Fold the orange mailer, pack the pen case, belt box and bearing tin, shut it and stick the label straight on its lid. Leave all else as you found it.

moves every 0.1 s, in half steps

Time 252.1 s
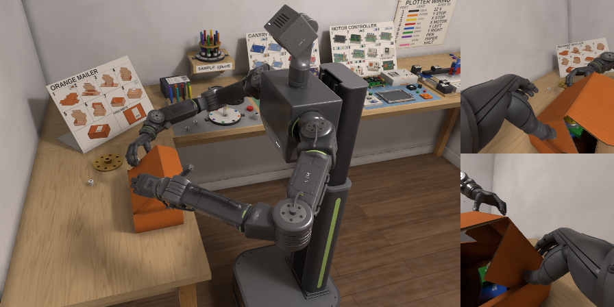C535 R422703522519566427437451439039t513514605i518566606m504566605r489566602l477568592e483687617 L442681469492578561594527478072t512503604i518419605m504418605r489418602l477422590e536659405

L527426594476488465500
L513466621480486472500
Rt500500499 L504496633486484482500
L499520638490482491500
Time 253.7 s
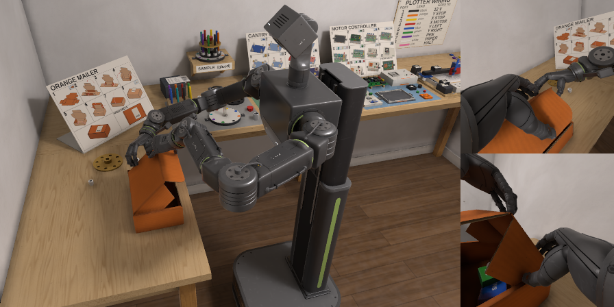C535 R422703522519566427437451439051t513508605i517572606m503571605r489572602l477573592e483687617 L443684515491588547599511497072t513503604i518419605m504418605r489418602l477421590e505648425

R488490507t500483500i500522498m501522499r500514500l500512496 L489524495504500485500
R474484512506496502500t500484499i500518498m500518500r500516500l500510496 L489524495504500485500e494500507
R468496504517490507500i500508499m500509500 L493522496m499501500
R470514490528484512500l500506497 L497518497500500500500m499502500r500501500
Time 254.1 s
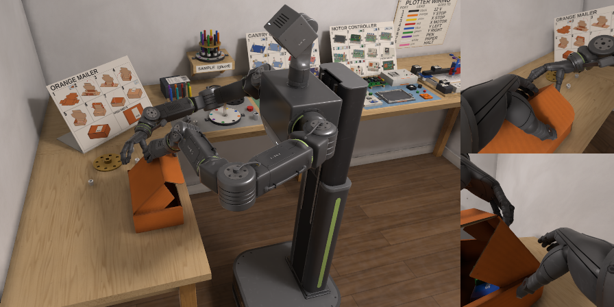C535 R417702523520570432440454434081t513491604i517591604m503590605r489589602l477584588e480686615 L441687514498587549600504497073t513504604i518419605m504418605r490417602l477421590e504648426

R475528479536480514500l499505497 L499516498498500506500t499498500
R478532474539478517500 L501514498497500510500l500497499
R480534474541476517500 L501514498497500510500t499497500r500501500
R480534472541476517500 L502512499497500510500
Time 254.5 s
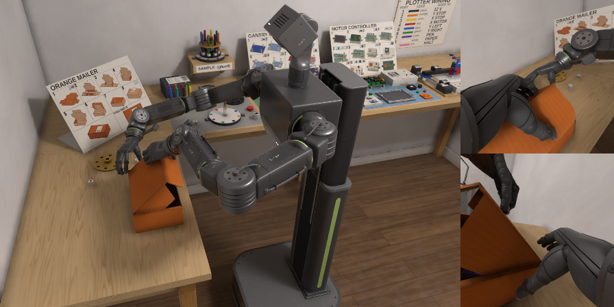C535 R413708520521585453454466418081t513490603i517588605m503590605r489590602l477585587e473682607 L441690514493588548600509497073t513504604i518419605m504418605r490418602l477419589e504650426

R482536473539478517500 L502514499497500510500t499497501m499502501
R489534472537480516500 L501514498497500510500r499501500
R504530478526486511500 L497522497497500512500t498497501
R519520484515492506500 L491526496496500514500
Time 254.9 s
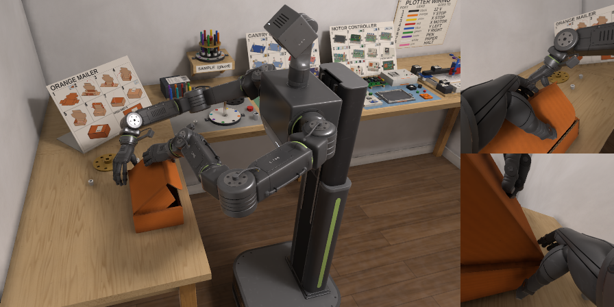C535 R412715516518594472466480408081t513490603i517588605m503590605r489590602l477585587e467678597 L440692514488588546599516497072t513503605i518419605m503419605r489419602l477418589e505653426

R521512491 L489532495496500514500t498496500
L487532494496500514500
L489536495496500514500m500502500
L495536497494500513500
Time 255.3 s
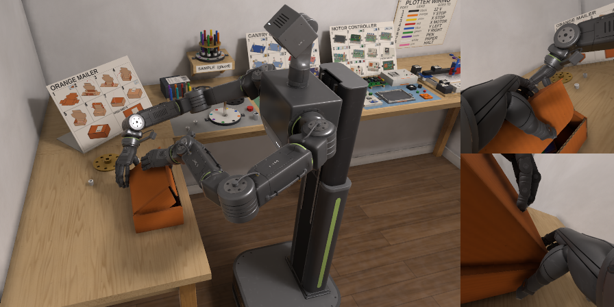C535 R413716516518595473467480408081t513490603i517589604m503590605r489590602l477585587e467678597 L438698513481588544597523496072t514503604i518419605m503419605r489419602l477418589e505658426

Ri502500500 L504536501495500511500t497497500e503530505
L512532503497500510500e506526502
L512524503t497496501
Lt497496501
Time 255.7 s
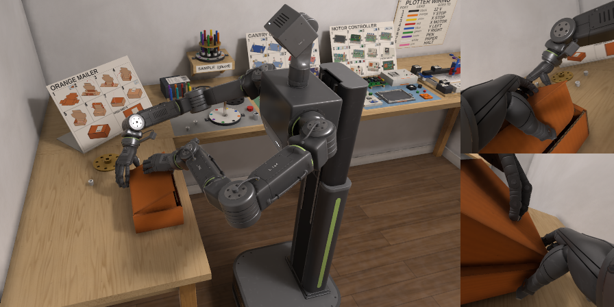C535 R413716515518595473467480408081t513490603i517589604m503590605r489590602l477585587e467678597 L439702513475587543596529496074t512504604i518419605m504417605r489418602l477418589e506663426

Ri502501500
Lt498495501m500505501r500502501
hold
Ri502500500 L502506499499500498500t498494501
L507504496496498493500m499506501
L513502491492498490500t499494500r500503501
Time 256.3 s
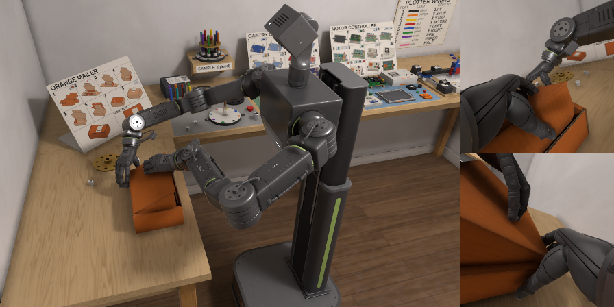C535 R413716516518595473467481408081t513490603i518590604m503590605r489590602l477585587e467678597 L439702513475587542596529496073t512503605i518419605m504416605r490417602l477418589e507663426

Ri502500500 L518500488491496485500t500497501i500502501m499504501r500502501l500501500
L520500487490496483500t501493501i500506501m499505500l500504502
Ri500499500 L519504491495498474500t501494501m499505500r499501500
Ri499500500 L516510496500498467500i500504500
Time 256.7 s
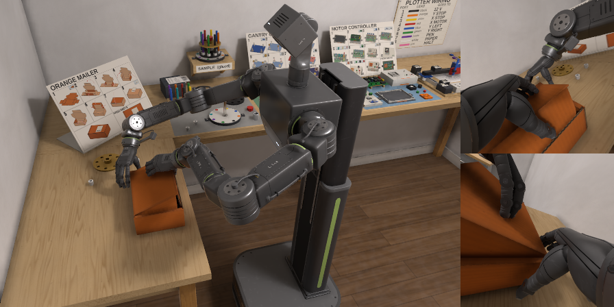C535 R414716515518595473467480408081t513490603i520589604m503590605r489590602l477585587e468678597 L442702511483591537598520497071t513501605i518421606m504415605r490416602l477421590e506659426

Ri498500500 L512516501505500464500
L510520503506500469500t500494500i500503500m499505500
L508524502506500479500t500493500i500503500m499506500r500503501l500501500
L506524502504500486500t500492500i500504500m500506500
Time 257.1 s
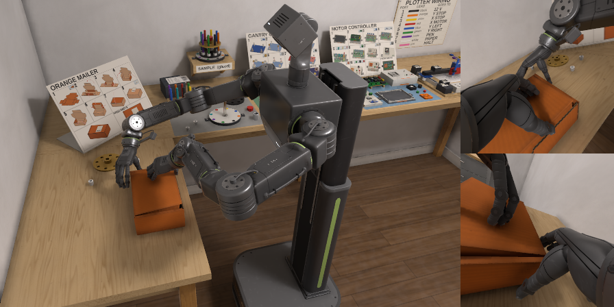C535 R414716515518595473467480408081t513490603i518589604m503590605r489590602l477585587e467678597 L443705511498592540600503497062t513496605i518425606m503418605r490413601l477423591e504657427

L506520502i500500501r500504501l500495498
Lt499509499i500493499m500499500r500507501l500496498
Li500492499r499508501l500497499
Lr499510502l500498499
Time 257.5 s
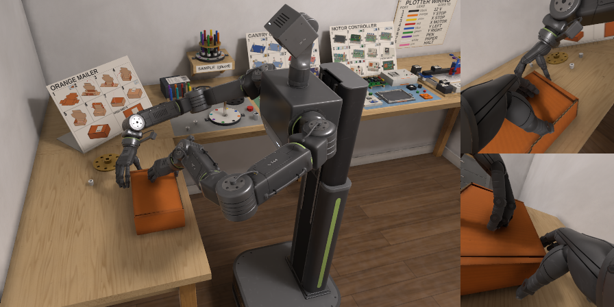C535 R414716515518595473467480408081t513490603i518589604m503590605r489590602l477585587e467678597 L444706511500592540600502497065t512498605i518421605m503420605r491411601l477420589e504658427

Li500498500r498511502l500499500
Lr498512502l500499500
Lr498513502
Lr498514502 E499500
Lr498515502 E486498
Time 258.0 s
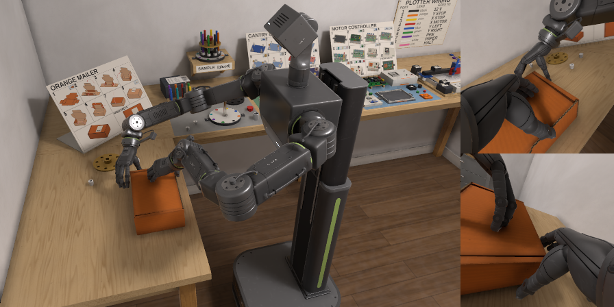C535 R414716515518595473467480408081t513490603i518589604m503590605r489590602l477585587e467678597 L443706511499592540600502497070t512502604i518419605m503419605r490413600l477419589e504658427

Lr498515502 E462494
Lr498516503 E429489
Lr498516503 E397484
Lr498517503 E369480
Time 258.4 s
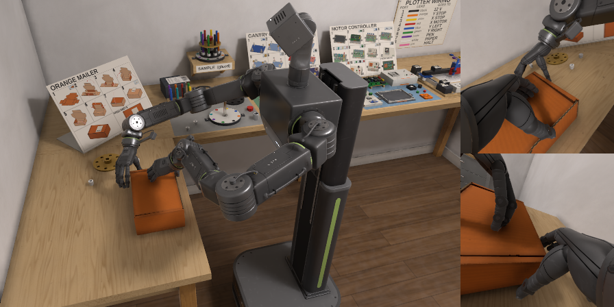C535 R414716515518595473467480408081t513490603i518589604m503590605r489590602l477585587e468678597 L443706511499592540600502497070t512502604i518419605m503419605r490415602l477419589e504658427

E350477
Lr498517502 E339475
Lr498517501 E339475
E349477
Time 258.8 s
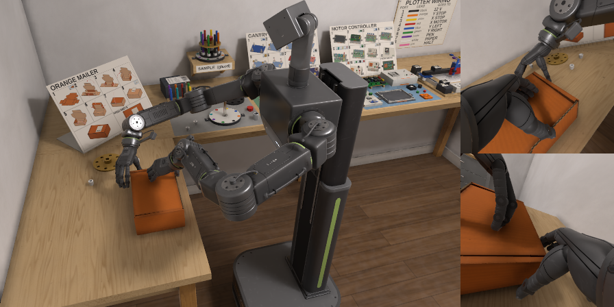C535 R414716515518595473467480408081t513490603i518589604m503590605r489590602l477585587e468678597 L443706511499592540600503497070t512502604i518419605m503419605r490418602l477419589e504657427

Lr498517501 E368480
E396484
E430489
L506510501
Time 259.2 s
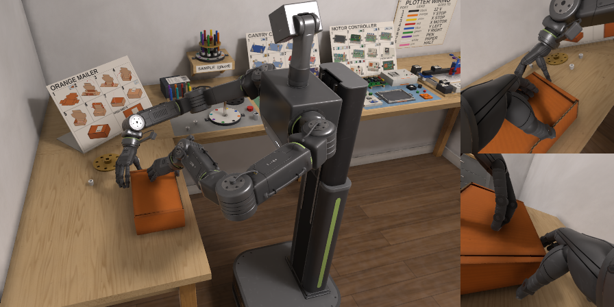C535 R414716515518595473467480408081t513490603i518589604m503590605r489590602l477585587e467678597 L443706512499592540600503497070t512502604i518419605m503419605r490419602l477419589e504657427

hold
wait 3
Lr498514501
hold
R497486503t500505501i500496501m500494500r500495500l500494503 L508498497t500494500i500506500m500506500r499509500l500505502e498486499
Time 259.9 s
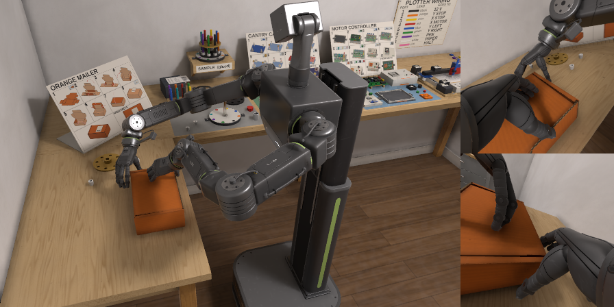C535 R414716515518595473467480408081t513490603i518589604m503590605r489590602l477585587e467678597 L443706512499592540600502497070t512502604i518419605m503419605r490419602l477419589e504657427

R487462505502500501500t500510501i500490501m500488500r500489500l500490505 L512474488502500496500t500489500i500511500m500512500r500512500l500511502e504472491
R495444522503502503500t500510501m500488500r500489500l500489504 L522454470499506502500t500488500i500512500m500512500r500512500l500512502e522464470
R525438543503504508500t500512500i500490500m500488500r500489500l500489502 L533442449494514513500t500489500i500512500m500512500l500506500
R559442565504506511500t500512500i500489500m500488500r500489500e530472602 L547448431489524519500t500497500i500502500m500501500r500504500l500503500
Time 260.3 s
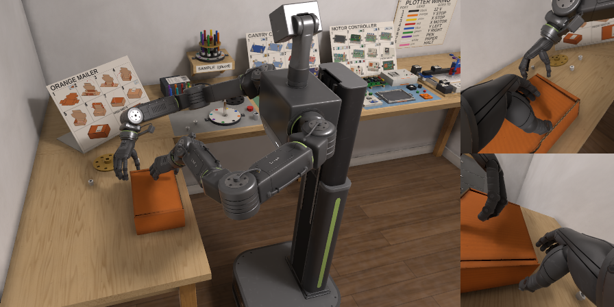C535 R413709519516595475466481408064t513501605i518578605m504577605r489578602l477573592e467675601 L446700507499592539600504494046t512490605i518432605m503432605r490432602l477431592e508652423

R584448578503508512500t500512500i500487500m500488500r500489500l500495500e546470620 L557456424487528525500t501490499i500505500m500502500r500504500l500503500
R593454582503508512500t500502500i500496500m500496500r500494500l500500499e558464623 L558464420484532526500t500498500m500502500
R597458583503510512500t500507500i500497500m500499500r500494500l500498500 L558468420484532528500t500497500m500502500
R598460581504508511500t500501500i500498500m500498500r500498500l500498500 L557470418484532528500t501489498i500508499m500505499
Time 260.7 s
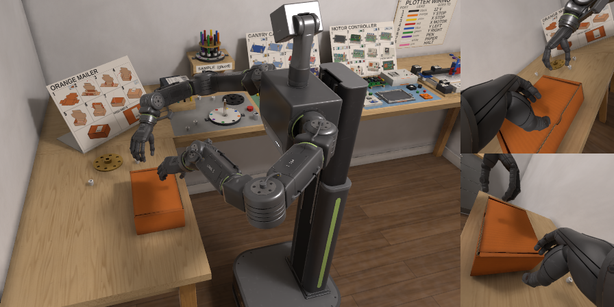C535 R427700532507597476463480409046t513510605i518569605m504568605r489568603l477569591e477669623 L455694494491594532595518476037t513485604i518436605m503435605r490435602l477434592e522648410

R597460583506508511500t500504500i500495500m500496500r500496500l500497500 L557468418486532527500t500498500i500501500m500500501
R597460583506508511500t500502500i500498500m500499500l500498500 L557468418486532527500t500502500i500499500m500501500
R597458583505510513500t501512498i500494499m500497499 L557468418486532527500
R597460583506510511500t500501500i500499500m500499500 L557470418486532529500i500498500
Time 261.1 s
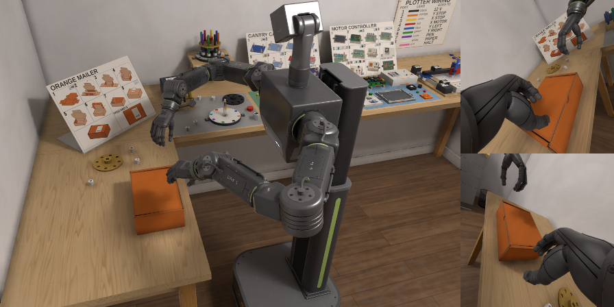C535 R442693547498598479459479411037t513515604i517565605m504565605r489564603l477566592e492659640 L464688479481594527585530457034t513483604i518437605m503436605r490435602l477434592e542644402

R597460583506508511500t500508499i500494500m500496500 L557470418486532529500
R580468567505506509500t499496501i500501501m500499501 L547474431488526523500
R551480539i500501500 L529482458
R522492516m500501500
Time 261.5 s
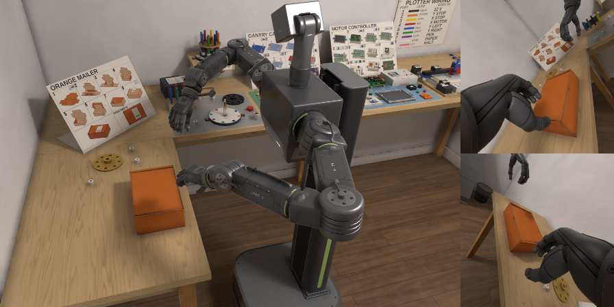C535 R456687558490598481457479412033t512517605i517563605m504563606r489564603l477566592e509646650 L472683468471593524572538442036t513485604i518437605m503437605r490436602l477434592e560644399

Rt500498500
hold
hold
hold
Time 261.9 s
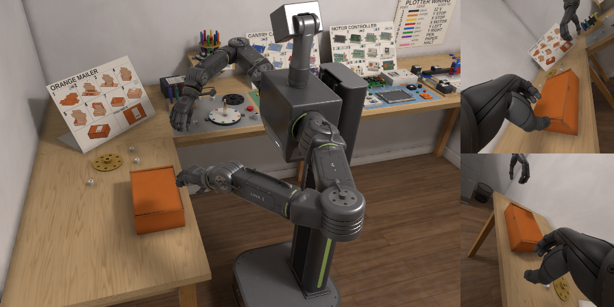C535 R456687559491598482457479412036t512515605i517564605m504564605r489564603l477566592e510645650 L471684467471593524572537441036t513485604i518437605m503437605r490436602l477434592e561644399

hold
L504498500
hold
hold
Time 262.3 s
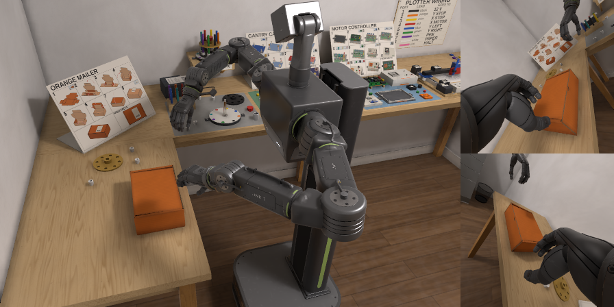C535 R456687559491598482457479412036t512515605i517564605m504564605r489564603l477566592e510645650 L472683467471593524572537441036t513485604i518437605m503437605r490436602l477434592e561644399

hold
hold
B500499497
B500499491
B500498484
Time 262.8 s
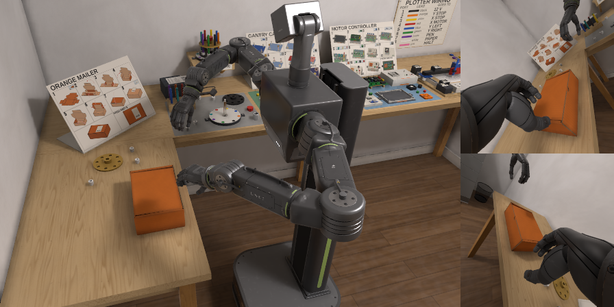C535 R457687560491598482456480413036t512515605i517564605m504564605r489564603l477566592e511645651 L471683468472593524571537441036t513485604i518437605m503437605r490436602l477434592e559644399

B500496477
B500495470
B500494463
B500493457
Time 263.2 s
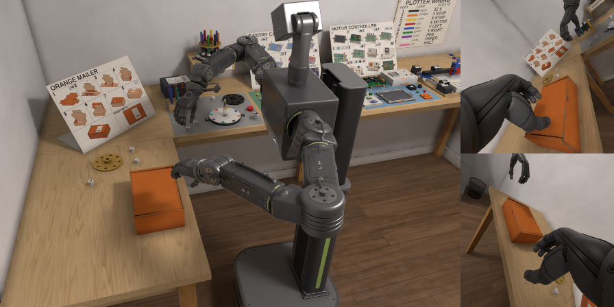C535 R459687571489598483449479417036t512515605i517564605m504564605r489564603l477566592e520645657 L466683478474593526566537435036t513485604i518437605m503437605r490435602l477434592e548644402

B500492452
B500491446
B500491440
B500490435
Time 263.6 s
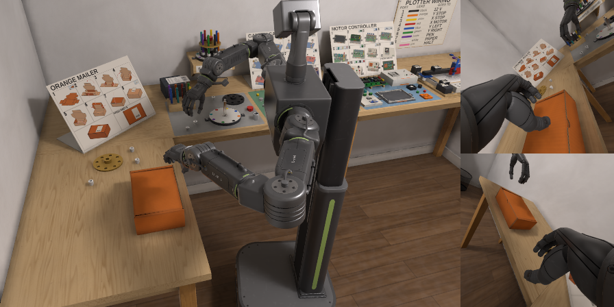C535 R465687590487598484437479425036t512515605i517564605m504564605r489564603l477566592e539645666 L458683497478593530556537426036t513485604i518437605m503437605r490436602l477434592e528644410

B499489431
B499488427
L504498500500500502500 B499487423
B500487420
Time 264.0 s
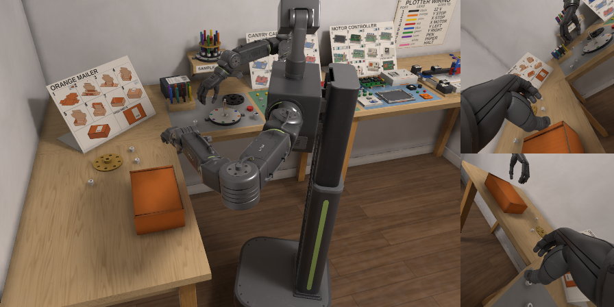C535 R479687614484598487422479440036t512515605i517564605m504564605r489564603l477566592e567645673 L453683525485593534539537416036t513485604i518437605m503437605r490436602l477434592e503644425

L502500500 B500487417
B499487414
B499486413
B499485412
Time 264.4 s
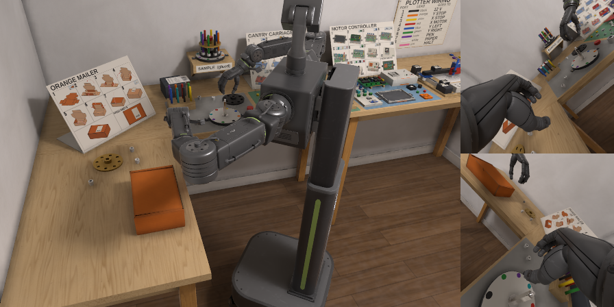C535 R501687639481598492410480461036t512515605i517564605m504564605r489564603l477566592e601645674 L453684558493593537517538409036t513485604i518437605m503437605r490436602l477434592e478644449

B499485411
B499486411
B500486411
B500486412
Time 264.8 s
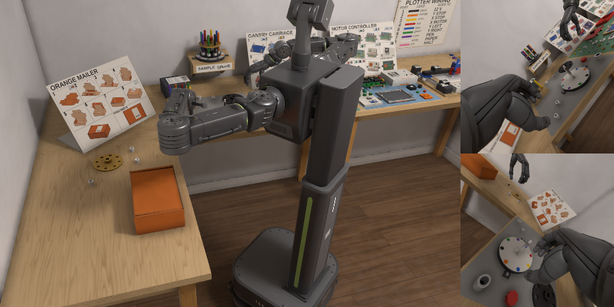C535 R529687658480598497403479485036t512515605i517564605m504564605r489564603l477566592e635645666 L463683592503593537493538408036t513485604i518437605m503437605r490436602l477434592e458644480

B499486414
B499487416
B499487418
B499487421
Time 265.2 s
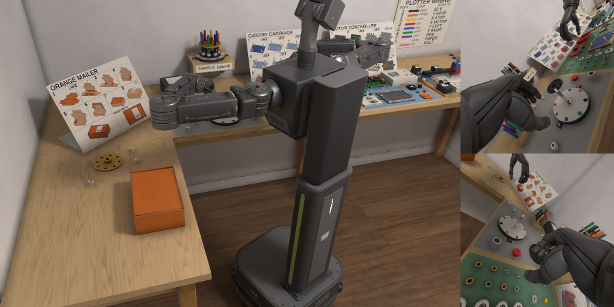C535 R560687668479598502403479509036t512515605i517564605m504564605r489564603l477566592e665645651 L480683621512593536471538412036t513485604i518437605m503437605r490435602l477434592e448644513

B499488425
B500489429
B500490434
B500490439
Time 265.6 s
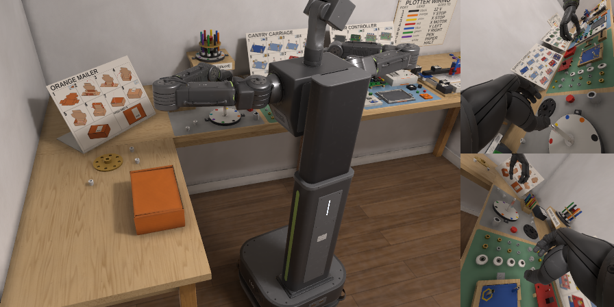C535 R588687671480598506407479529036t512515605i517564605m504564605r489564603l477566592e686645632 L500683641519593533453538420036t513485604i518437605m503437605r490436602l477434592e446644543

B500491444
B500492449
B500493455
B500493461
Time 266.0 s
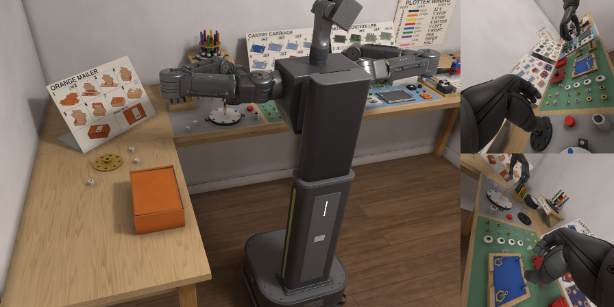C535 R608687670481598509412479543036t512515605i517564605m504564605r489564603l477566592e699645617 L516683653523593529442538428036t513485604i518437605m503437605r490435602l477434592e448644564

B500494467
B500496474
B500497481
B500498488
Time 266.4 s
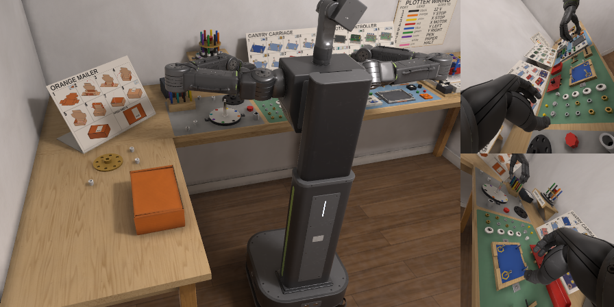C535 R619687668482598510416479550036t512515605i517564605m504564605r489564603l477566592e705645608 L526683659526593527436538433036t513485604i518437605m503437605r490436602l477434592e451644575

hold
hold
hold
E504500
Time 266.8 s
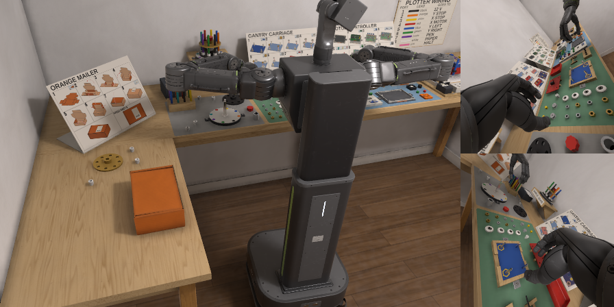C535 R619687667482598511416479551036t512515605i517564605m504564605r489564603l477566592e706645606 L527683659526593527436538433036t513485604i518437605m503437605r490435602l477434592e451644576

E518500
E541500
E570500
E598500
